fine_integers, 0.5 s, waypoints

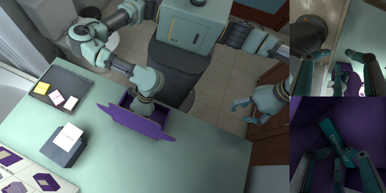R 534 -52 37, 42 -1 -91, -43 88 -21, 25, tips 0 -22 147, 15 9 145, -19 11 147. L 381 292 180, 8 -18 -98, 73 68 -6, 44, tips 0 30 147, 26 -15 147, -26 -15 147. Base. Camera 702 17 745, -38 -11 -92, -37 93 4
53356,-5181,3664,-6592,26356,-1582,2476,0,-2208,14677,1516,868,14501,-1866,1086,14669,38104,29237,18029,11916,27388,-1994,4390,0,2990,14703,2569,-1517,14694,-2607,-1508,14661,0,0,0

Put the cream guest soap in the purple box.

47129,-6292,10909,-6593,26426,-1569,3915,0,-3014,14681,2654,1509,14724,-2582,1492,14660,38117,29258,18016,12027,27352,-1964,4435,0,3054,14679,2556,-1521,14699,-2662,-1522,14640,22,-1,0
